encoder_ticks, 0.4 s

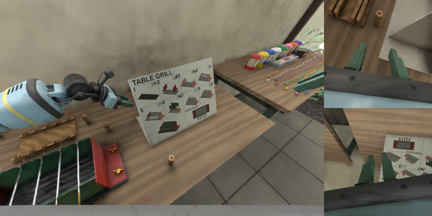R joints 137 78 -74 123 93 -97 4, 441 -376 313, 47 1 -88, -58 76 -30, 16. L joints 102 53 -76 106 -98 49 -2, 583 164 116, 42 -55 -72, -80 -60 -1, 46. Torso joints 396. Base. Head 0 47. Camera 198 0 480, 69 0 -73, 0 -100 0
3612,2937,1207,3446,3112,942,2098,16,3206,2653,1178,3256,936,2609,2023,46,396,0,0,2048,2048,2578

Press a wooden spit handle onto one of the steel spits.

3613,2938,1207,3447,3112,942,2097,16,3066,2494,1344,2971,1209,2604,1499,46,396,0,0,2048,2047,2577
